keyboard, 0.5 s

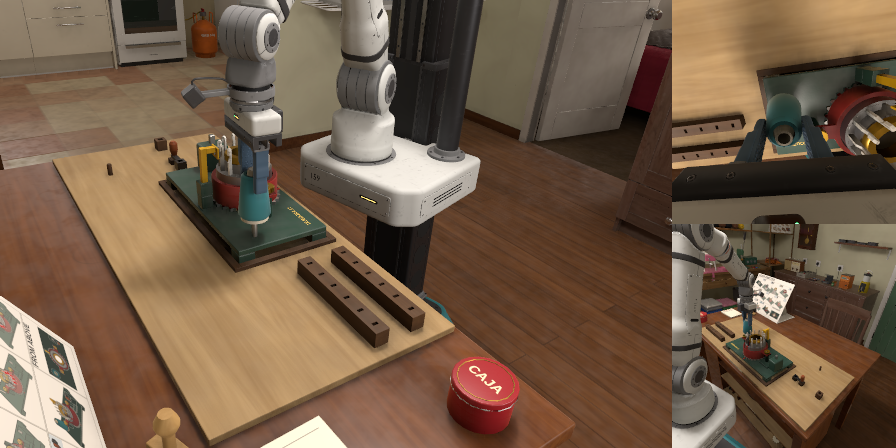R -112 381 801, 0 100 0, -52 0 86, 42. Camera 527, 3 49 87, 100 -5 0

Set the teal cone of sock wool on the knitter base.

> f32 s1 x3
